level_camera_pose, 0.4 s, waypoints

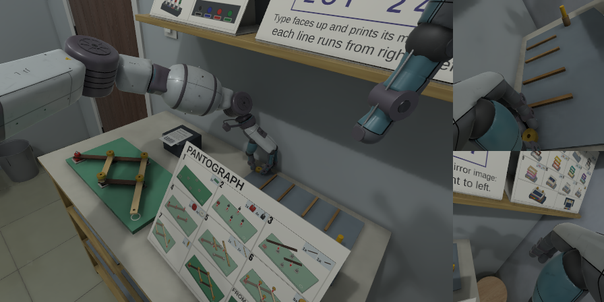R 192 87 174, 0 100 -1, 100 0 7, 119, tips 21 -14 152, 30 130 154, 6 130 155. L 156 579 718, 0 100 0, -93 0 36, 19, tips 21 -36 153, 34 -74 155, 9 -76 154. Base. Camera 609, 3 58 81, 100 -6 0
R548522293500600499600500507119t500500500i500500500m500500500 L539645430500600500407500536019t500500500i500500500m500500500 B500500500

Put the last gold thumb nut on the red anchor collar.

R548522293500600500600500507119 L539645430500600500407500537003t501491498i499503499m500501499
